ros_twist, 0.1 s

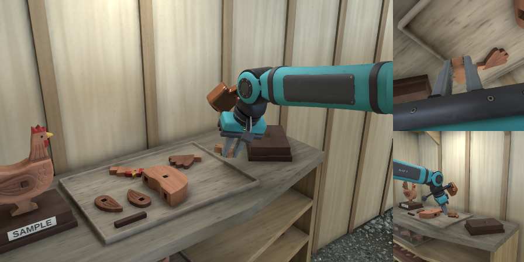R 503 165 82, 37 17 -91, 2 98 19, 19. Camera -454 515 565, 89 -24 -38, -26 -96 -1

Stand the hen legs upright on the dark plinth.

twist: {linear: {x: 0.077, y: -0.081, z: 0.057}, angular: {x: 0.53, y: 0.48, z: -0.69}}
gripper: {position: 0.000}
